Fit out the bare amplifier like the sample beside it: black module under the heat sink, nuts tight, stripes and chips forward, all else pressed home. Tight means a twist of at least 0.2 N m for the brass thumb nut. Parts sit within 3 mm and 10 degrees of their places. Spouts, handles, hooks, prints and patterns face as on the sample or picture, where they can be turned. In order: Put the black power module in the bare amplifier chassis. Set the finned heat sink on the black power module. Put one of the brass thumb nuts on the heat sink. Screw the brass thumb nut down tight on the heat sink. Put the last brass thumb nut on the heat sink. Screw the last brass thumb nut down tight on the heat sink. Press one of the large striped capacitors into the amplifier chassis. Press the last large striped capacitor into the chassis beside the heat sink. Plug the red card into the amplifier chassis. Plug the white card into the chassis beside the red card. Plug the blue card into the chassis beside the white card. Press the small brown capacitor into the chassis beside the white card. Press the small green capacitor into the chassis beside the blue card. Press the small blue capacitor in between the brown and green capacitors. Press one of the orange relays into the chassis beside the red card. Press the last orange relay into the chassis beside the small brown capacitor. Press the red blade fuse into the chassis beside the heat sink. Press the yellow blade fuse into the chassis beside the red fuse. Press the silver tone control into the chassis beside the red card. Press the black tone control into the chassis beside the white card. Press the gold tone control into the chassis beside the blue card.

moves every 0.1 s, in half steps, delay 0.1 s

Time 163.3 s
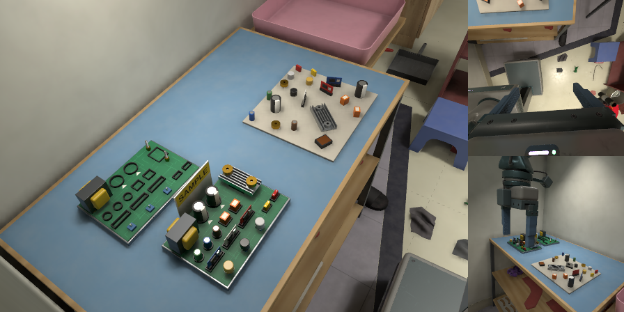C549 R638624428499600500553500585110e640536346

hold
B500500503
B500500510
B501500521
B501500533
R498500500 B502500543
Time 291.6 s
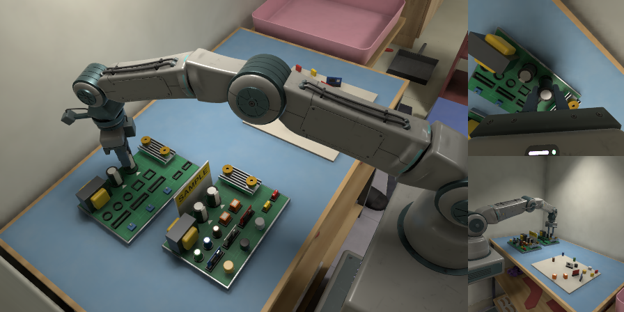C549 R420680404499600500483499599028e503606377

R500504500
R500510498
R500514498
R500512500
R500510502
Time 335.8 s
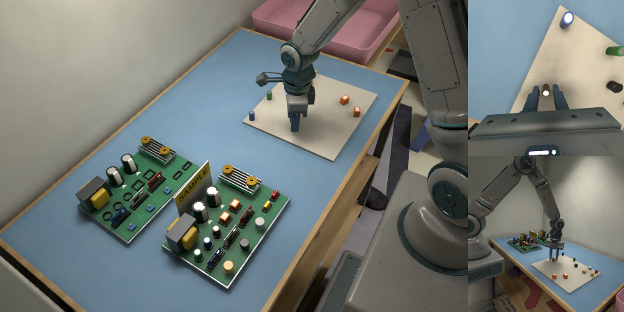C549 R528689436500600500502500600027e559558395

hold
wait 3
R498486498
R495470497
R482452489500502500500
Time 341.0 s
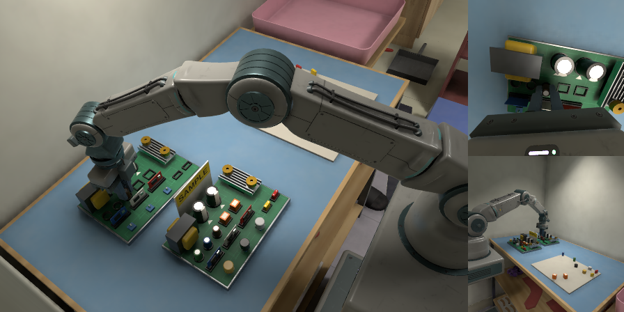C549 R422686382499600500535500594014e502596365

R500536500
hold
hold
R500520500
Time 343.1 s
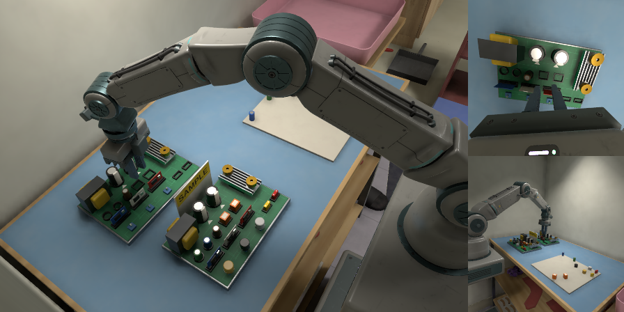C549 R433675392499600500536500593022e510584368

R585498586500506500505
R585500584500504500500e551462545
R585500584500504500500
R585500584500506498500
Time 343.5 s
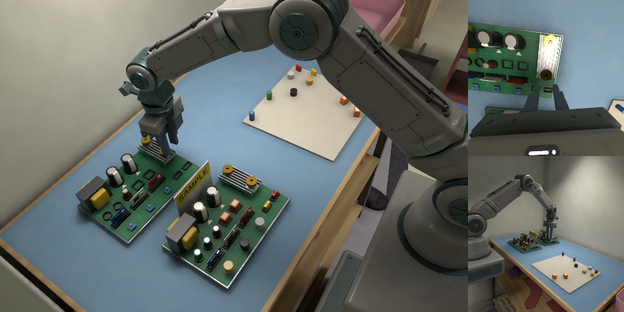C549 R451674409500600500540500592027e520574377

R585500584500506498500
R585500584500506500500
R585500584
R585502584502506500500
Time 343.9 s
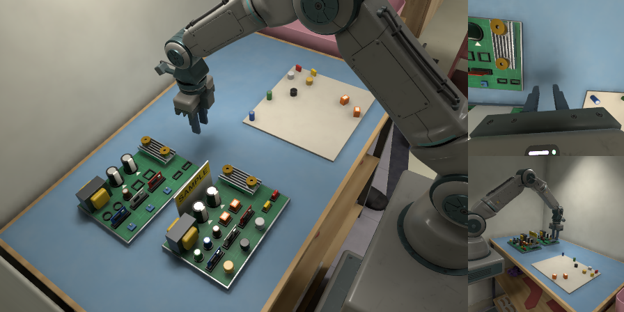C549 R468674426500600500544501590027e530569385

R585502584
R585504584500506500500
R585506586500506500500
R585508586500506500500
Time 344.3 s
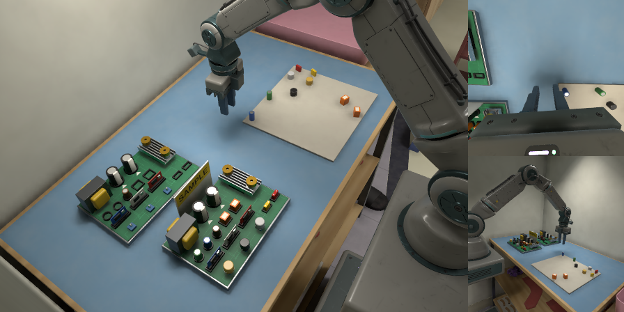C549 R486675442499600500547500588027e539567392

R585510584500506498500
R585514582
R577516575500504500500
R567518565500504500500
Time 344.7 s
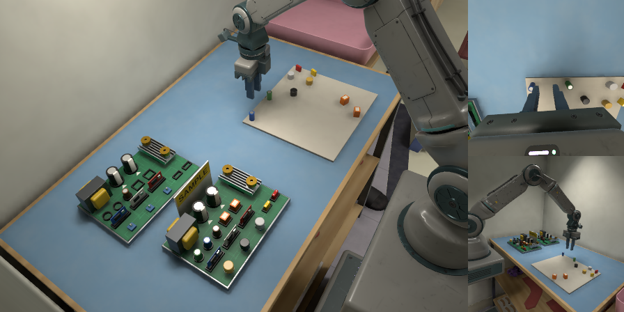C549 R503677459500600500550500587027e546569400

R548522548500504500500
R528526529
R513522514
R505514505
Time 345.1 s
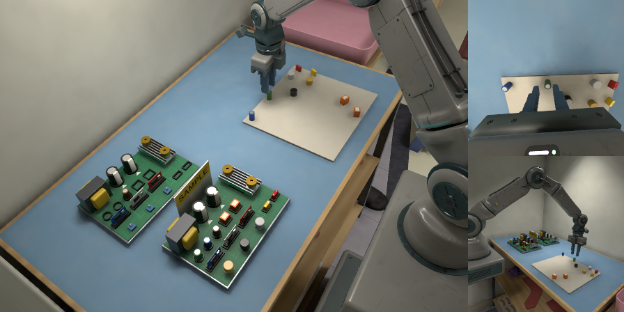C549 R512682467500600499552500586027e551572406

R500506502
R500502500
hold
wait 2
R500508498
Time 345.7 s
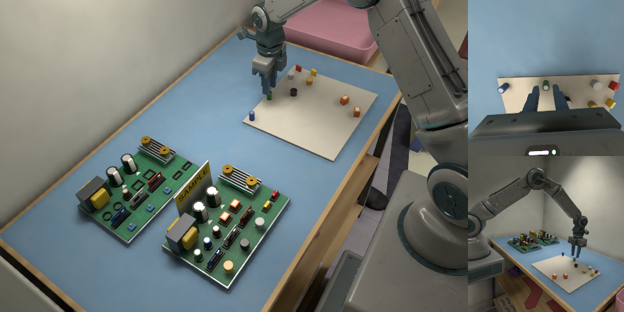C549 R513683468500600500552500586027e551573407

R500518498
R500524500
R500524500
R500518500
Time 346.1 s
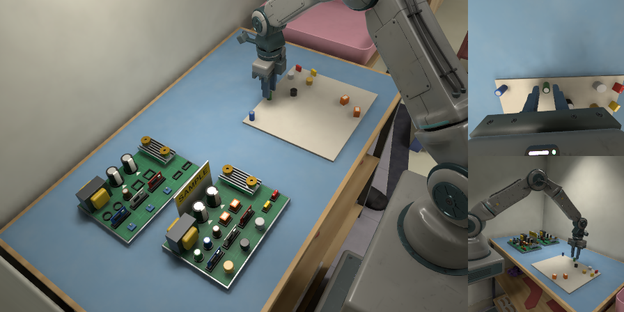C549 R512686468500600500552500586027e550575408

R500512500
hold
hold
R500500500500500500473
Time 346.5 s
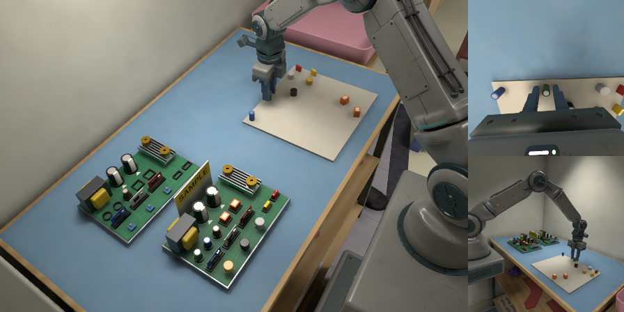C549 R512689468500600500552500586027e550576409

hold
hold
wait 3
R500486498
R497472494
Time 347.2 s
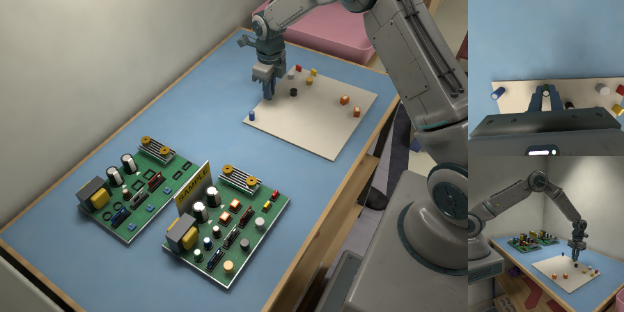C549 R512689468500600500552500586014e550576409

R482458481
R465454464500502500500
R445454443
R432460429
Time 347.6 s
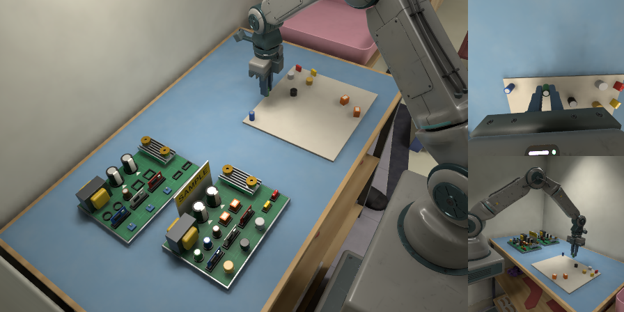C549 R509682464500600500552500585014e549572405

R422468421
R419474418500502500500
R419478418
R421484417
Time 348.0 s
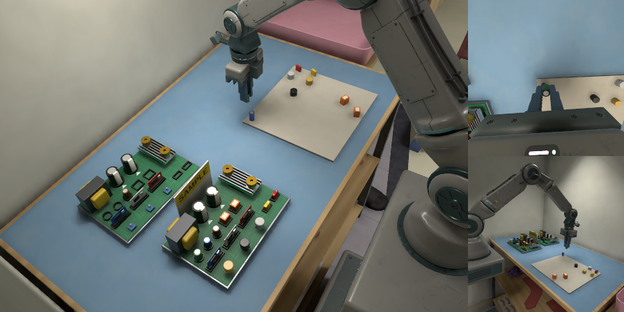C549 R494674449500600500553500585014e543567395

R421488417
R419490418500502500500
R419492418
R419496418500502500500
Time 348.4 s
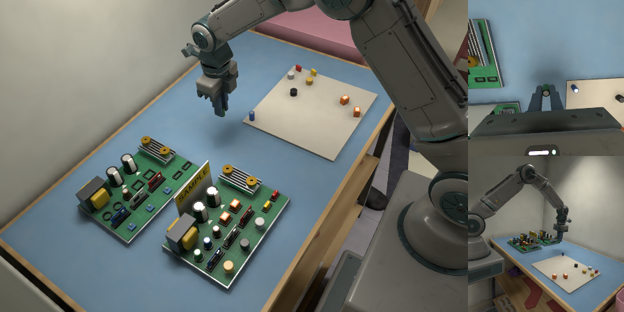C549 R477672433500600500554500584014e535566387

R419498418
R419498418
R419500418500502500500
R419500418
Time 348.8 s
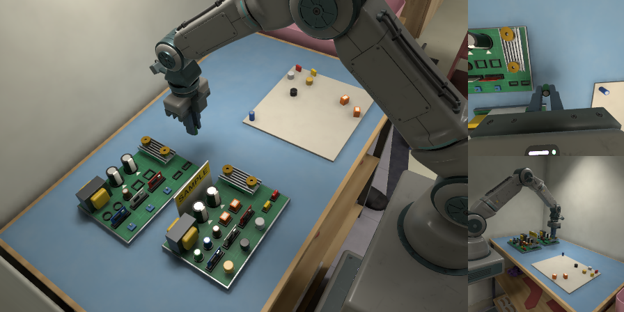C549 R461671416500600500554500584014e527569379

R419500418498502502500
R419500418498502502500
R421500417
R419500418500502500500
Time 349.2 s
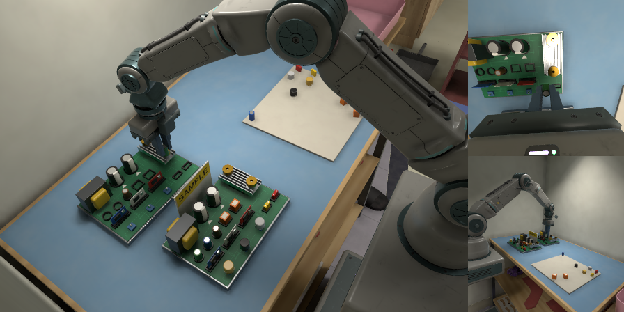C549 R444671400500600500556500583014e518574372

R419500418
R420502419500502500500
R422512419
R424522423500502502500
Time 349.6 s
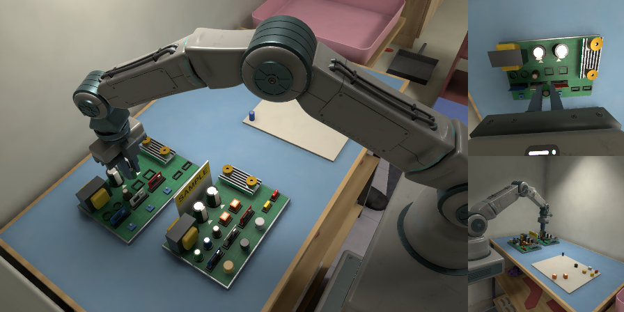C549 R427671383500600500557500582014e508585363

R437534435
R454540452
R475542474
R488536488
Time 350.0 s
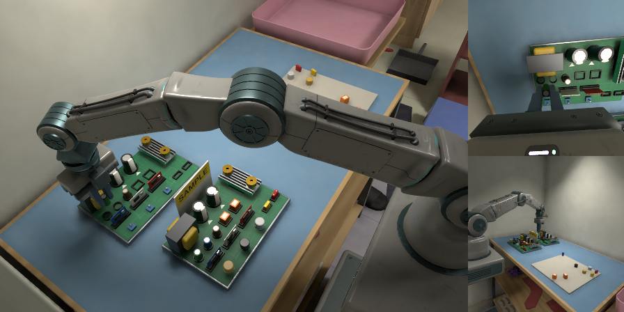C549 R414677370500600500557500582014e499600357

R496522499
R500512500
hold
hold
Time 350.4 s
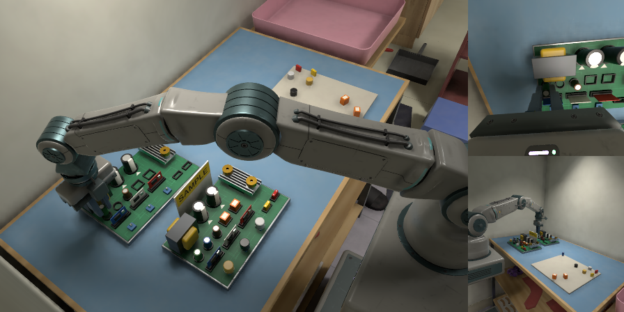C549 R412682369500600500557500582014e497605356

hold
R500500500
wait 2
R500504500
R500510500
R500514500
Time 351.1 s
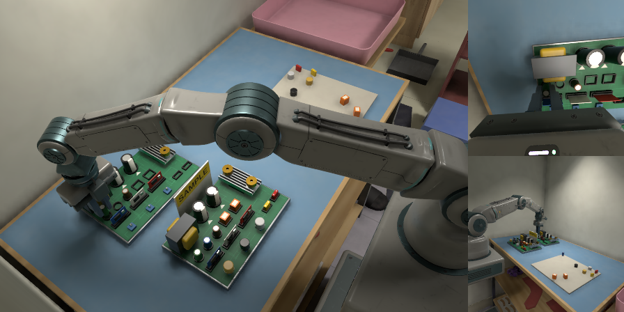C549 R412683369500600500557500582014e497605356

R500512500
R500510500
R500508500
R500506500
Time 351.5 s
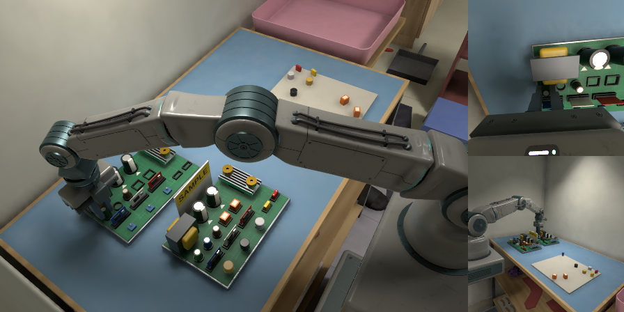C549 R412685369500600500557500582014e497606356

hold
hold
R500512500
R500522500
R500530500
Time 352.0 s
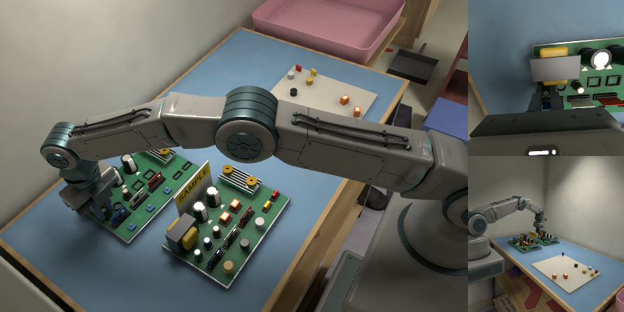C549 R412686368499600500557500582014e497607356

R500536500500502498500
R498536500
R498536500500500498500
hold
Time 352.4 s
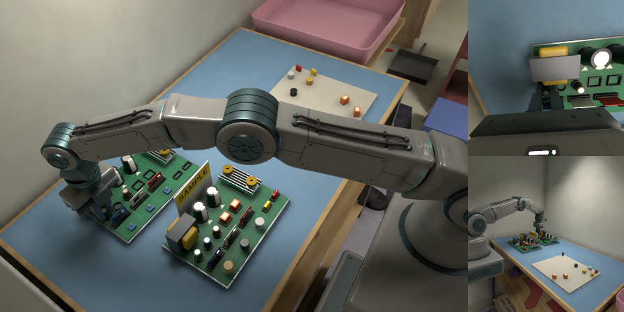C549 R412686368499600500558500582014e497608356

hold
R500520500
R500506500
R500500500
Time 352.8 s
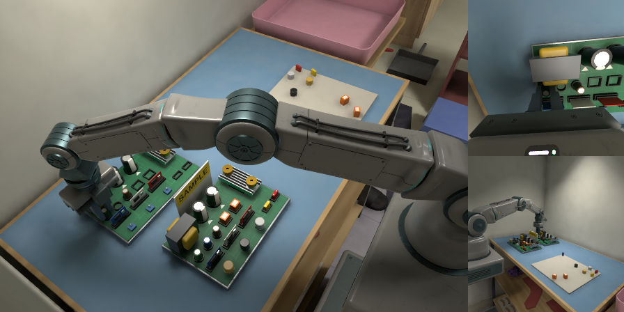C549 R412686368500600500557500582014e497608356

R500498500
R500496500
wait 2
R500496500500500500510
R500496500500500500508
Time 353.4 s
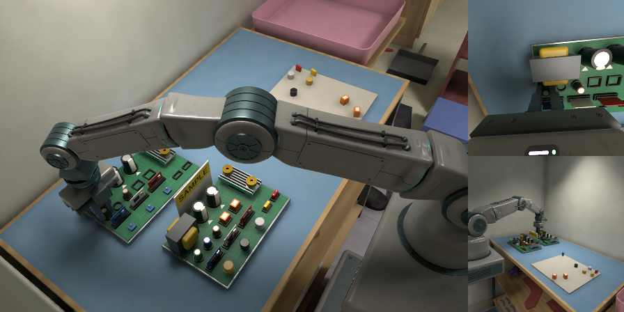C549 R412686368500600500557500582014e497607356

hold
R500502500
R500494500
R500480500
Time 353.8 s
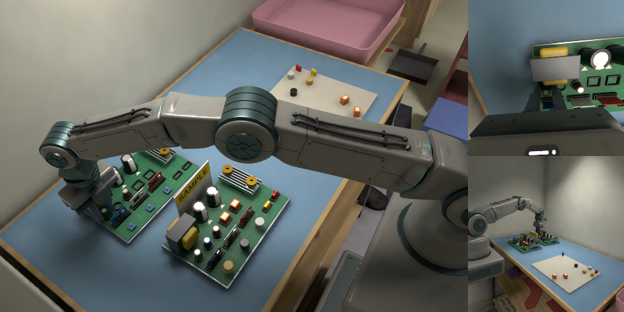C549 R412686368500600500557500582022e497607356

R510466508
R527458523
R547456544
R564462561500498500500
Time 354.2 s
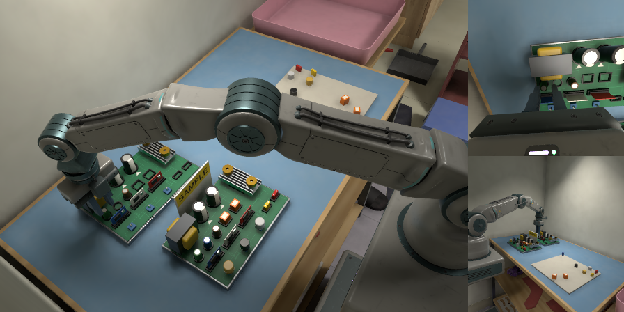C549 R414680370500600500557500582022e499601357

R576476571
R582486576500498500500
R582494576500498500505
R582498576
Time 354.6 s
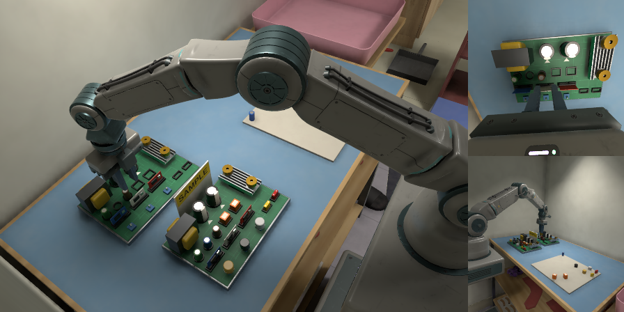C549 R429674384499600500557500582022e508584364

R582500578500498498500
R582500578
R582500578500498498500e549464542
R582498576502498500500e549468542
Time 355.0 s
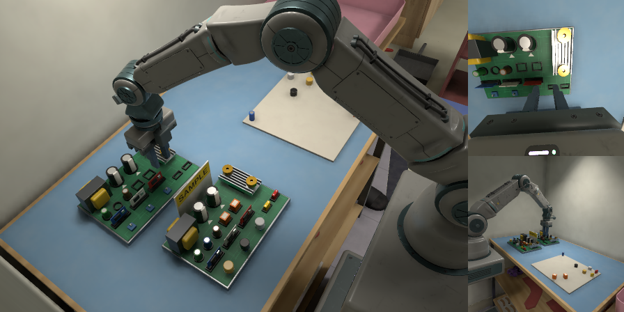C549 R446674399500600500556500583027e518574371

R582500578502498500500e548470538
R582502576500498500500
R584502576
R582504576500498500500
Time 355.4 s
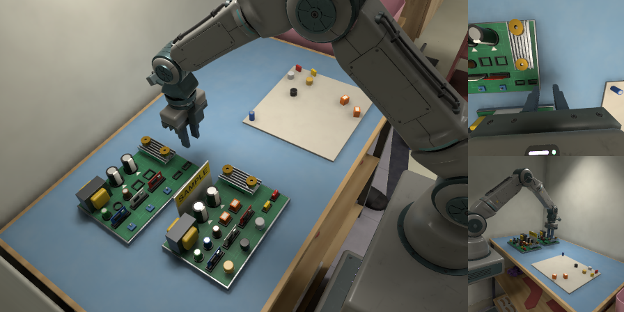C549 R463674414500600500555500584027e528568379

R582506576
R582508578500498500500
R584510578500498498500
R582512576
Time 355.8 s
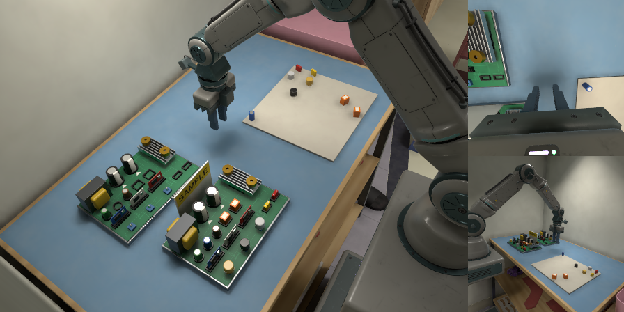C549 R480675429499600500554500584027e537565386

R574516569500498500500
R564520559500498500500
R547522544
R525524526
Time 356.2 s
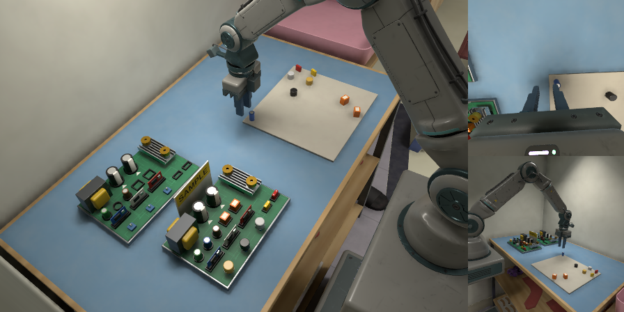C549 R495678443500600500552500585027e543565394

R512522512
R505514503
hold
R498502500
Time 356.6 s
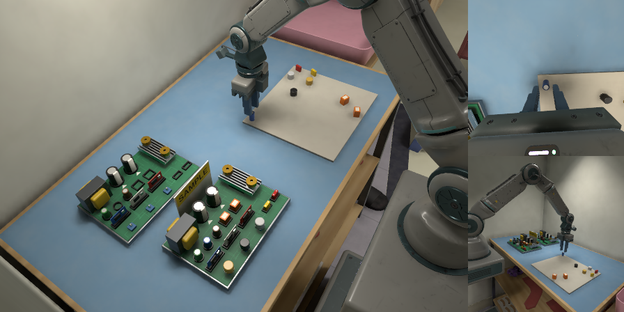C549 R499683447500600500552500585027e544567397

hold
hold
hold
R500508498
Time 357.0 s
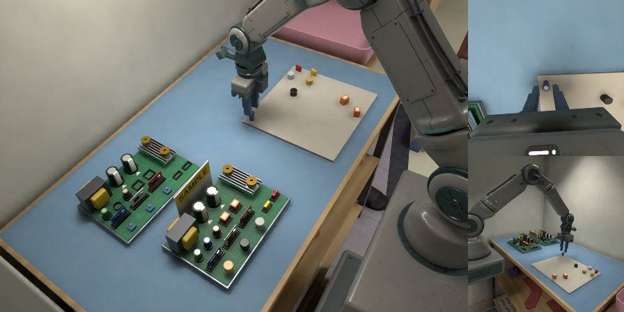C549 R499683447500600500552500585027e544568397

R502518500
R502524500
R500524500
R500518500
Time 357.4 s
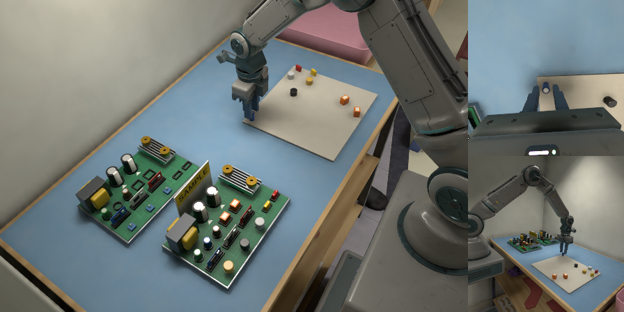C549 R499686447500600500552500585027e543569398

R500512500
hold
hold
R500500500500500500473
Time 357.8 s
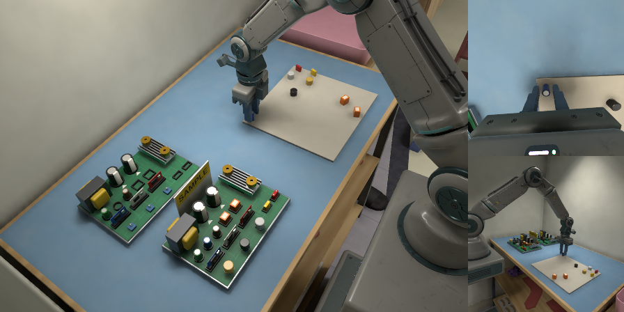C549 R499689447500600500552500585027e542570399

hold
hold
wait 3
R498486498
R495470497
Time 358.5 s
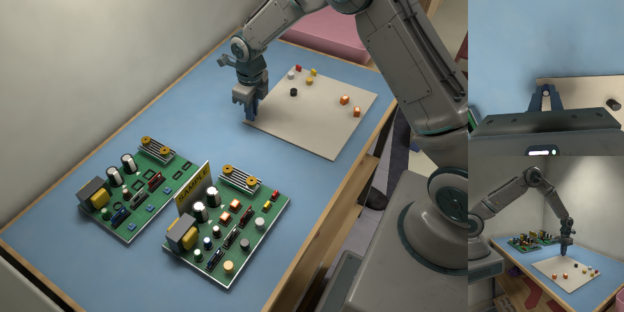C549 R499689447500600500552500585014e542570399

R481454483
R465450466
R441450446
R426456433500502500500
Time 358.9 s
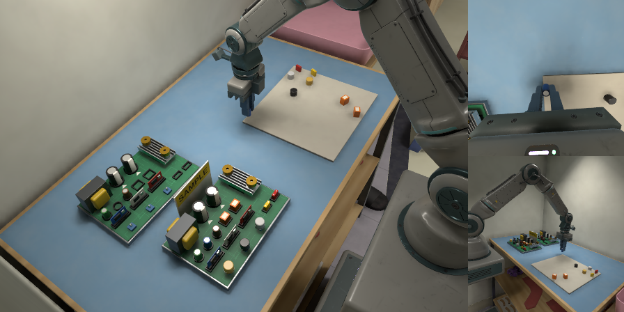C549 R495681444500600500552500585014e543567395

R416464424
R414474421500502500500
R414480421500502500500
R412486421
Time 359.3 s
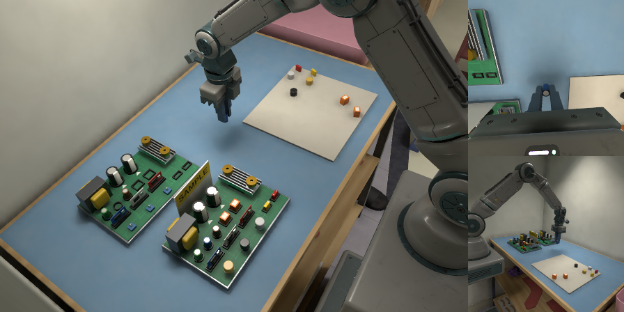C549 R479673429500600500553500585014e536564386

R414490421500502500500
R412496421
R411498419500504500500
R411500419
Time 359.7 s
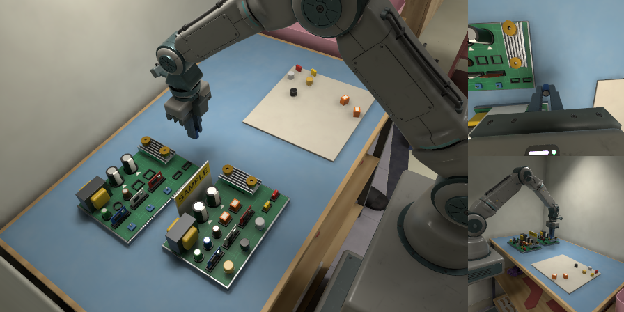C549 R461671414500600500554499584014e527567378

R413500419498502502500
R414500421498502502500
R412500421
R412504421500502500500
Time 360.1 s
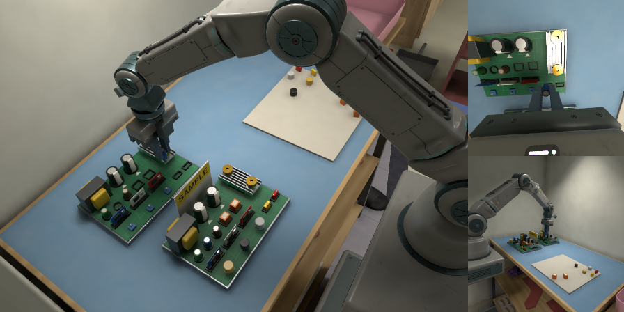C549 R443671398500600500556500583014e517574371

R414512423
R417522426500502502500
R429532436500502502500
R446540451
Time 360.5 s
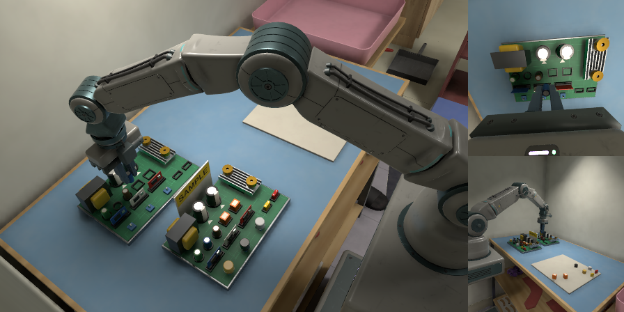C549 R425673382500600500557500582014e506587363

R469540473
R488536488
R497522496
R500512500
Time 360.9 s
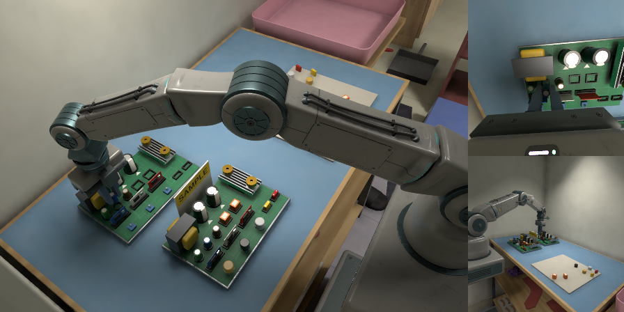C549 R417681375500600500557500582014e500598360

hold
hold
hold
hold
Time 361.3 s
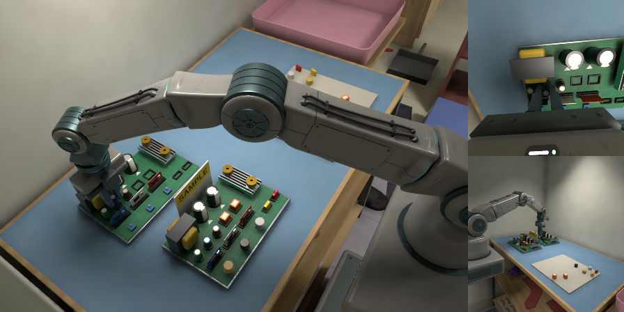C549 R417683375500600500557500582014e500599360

R500500500
R500504500
R500508500
R500512500
R500512500
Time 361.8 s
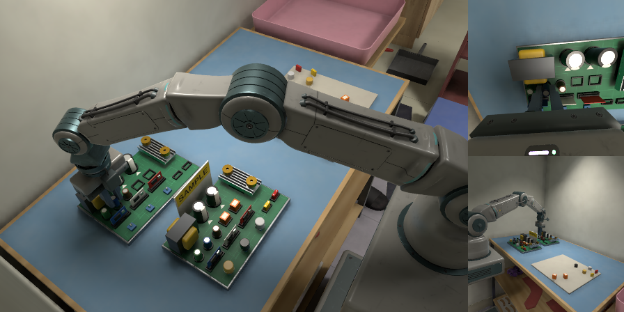C549 R417684375500600500557500582014e500599360

R502512500
R502510500
R500506500
hold
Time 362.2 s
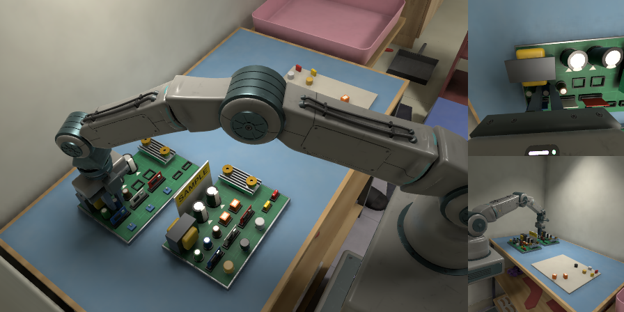C549 R417686375500600500557500582014e500600360

R500502500
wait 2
R500512500
R500520500
R500528500
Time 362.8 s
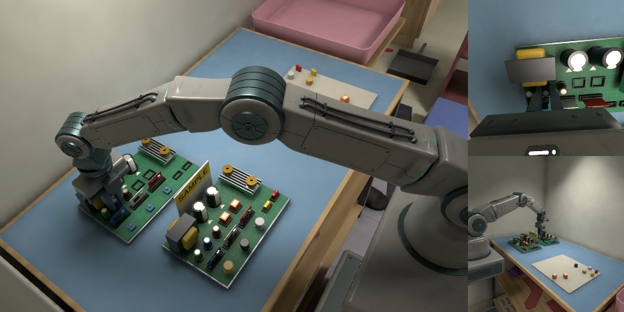C549 R417686375499600500557500582014e500600360

R500536500
hold
hold
R500520500
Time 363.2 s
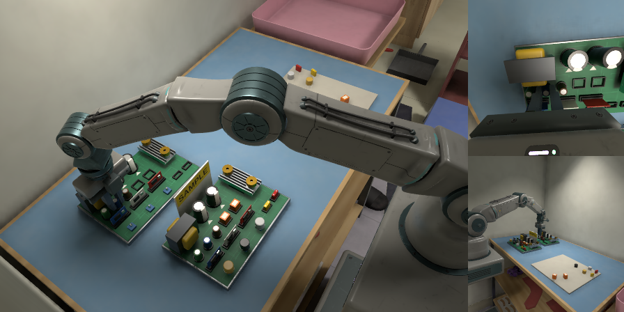C549 R417686375499600500557500582014e499601360

R500506500
R500500500
R500496500
hold
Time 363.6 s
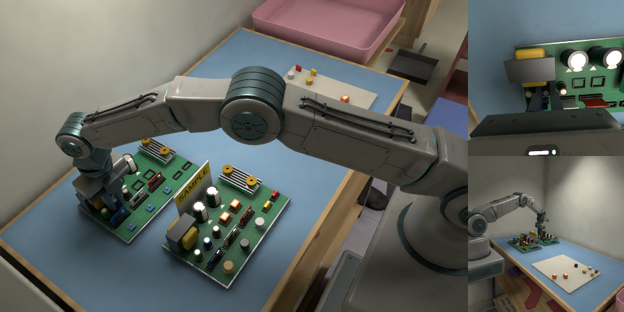C549 R417686375500600500557500582014e500600360

hold
R500496500500502500510
R500496500500502500507
R500498500
hold
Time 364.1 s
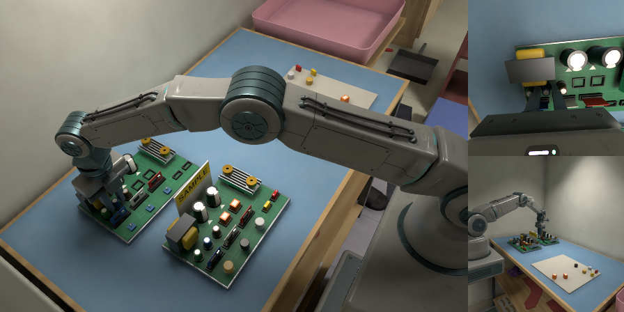C549 R417686375500600500558500582021e500600360

R500492500
R500480500
R513464506500498500500
R534454516500496500500
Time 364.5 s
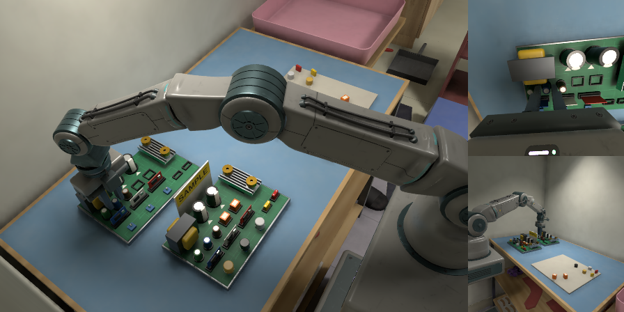C549 R417683375500600500558500582021e500600360

R561452531500494500500
R583458541500492500500
R599468549500492500500
R605474549500490500500
